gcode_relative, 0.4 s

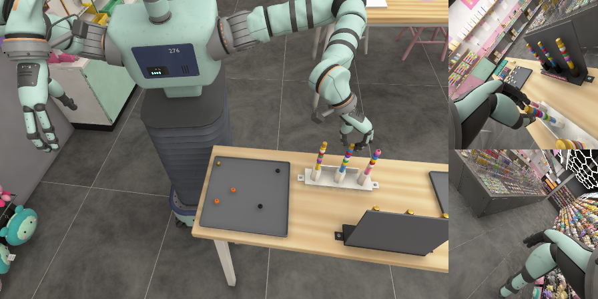R 527 -84 1251, 0 0 -100, 100 0 0, 81, tips 13 -10 103, 18 89 104, 3 90 105. L 385 519 988, 0 -1 -100, -40 -92 1, 17, tips 13 -25 105, 20 -54 106, 5 -54 106. Base. Camera 866 248 1592, -62 -9 -78, -3 100 -9

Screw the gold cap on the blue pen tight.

T1 G91 G1 X0.4 Y-0.1 Z-0.2
T2 G91 G1 X1.1 Y-0.3 Z0.4 A0.3 B0.3 C24.8 S0.0
T2 M100 (thumb) 0.0 -1.4 0.1
T2 M100 (index) -0.1 8.4 0.2
T2 M100 (middle) 0.0 4.1 0.3
